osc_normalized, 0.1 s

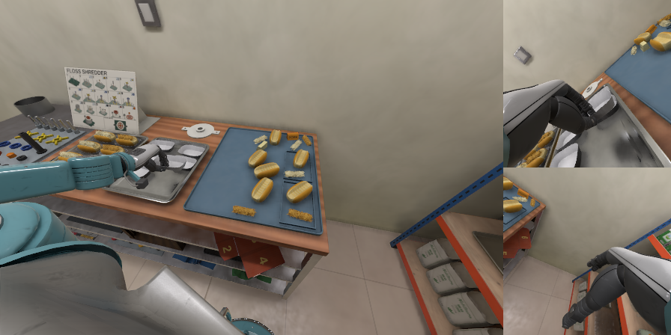R 482 -299 272, 0 0 -100, 100 0 0, 96, tips 15 -12 123, 21 106 124, 4 106 125. L 360 526 92, 35 14 -93, -86 -35 -38, 0, tips 15 -39 124, 21 -52 125, 4 -54 125. Base. Head 32 44. Camera 159 43 494, 61 38 -69, 52 -85 0

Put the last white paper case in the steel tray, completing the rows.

[0.000, 0.000, 0.000, 0.000, 0.000, 0.000, -1.00, 0.000, 0.000, 0.000, 0.000, 0.000, 0.000, 0.000, 0.000, 0.000, -0.020, 0.000, -0.014, 0.000, 0.000, 0.000, 1.00, 0.000, 0.000, 0.000, 0.000, 0.000, 0.000, 0.000, 0.007, 0.000, 0.000, 0.000, 0.000, 0.000, 0.000]
